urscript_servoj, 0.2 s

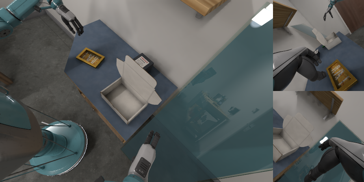R joints -21 47 48 124 75 -59 -12, 407 -457 241, 41 8 -91, 89 18 42, 96, tips 15 -12 123, 21 106 124, 4 106 125. L joints 52 31 -14 68 82 -89 -62, 570 256 184, 9 -26 -96, -31 91 -28, 32, tips 15 -23 125, 21 -70 125, 4 -70 125. Torso joints 345. Base. Camera 314 -395 735, 42 22 -88, 70 -69 16
servoj([-0.3607, 0.8243, 0.8375, 2.1621, 1.3008, -1.0322, -0.2086]) # right
rq_move(0) # right
set_thumb([0.015, -0.012, 0.123]) # right
set_index([0.021, 0.106, 0.124]) # right
set_middle([0.004, 0.106, 0.125]) # right
servoj([0.9149, 0.5373, -0.2357, 1.1838, 1.4393, -1.5503, -1.0875]) # left
rq_move(170) # left
set_thumb([0.015, -0.023, 0.125]) # left
set_index([0.021, -0.070, 0.125]) # left
set_middle([0.004, -0.070, 0.125]) # left
set_torso([0.345])
set_base([0.000, 0.000, 0.0000])

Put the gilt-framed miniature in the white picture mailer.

servoj([-0.3561, 0.8136, 0.8668, 2.1783, 1.3132, -1.0492, -0.2111]) # right
servoj([0.9143, 0.5472, -0.2255, 1.2244, 1.4439, -1.5592, -1.0616]) # left
set_index([0.021, -0.069, 0.125]) # left
set_middle([0.004, -0.071, 0.125]) # left
set_torso([0.321])
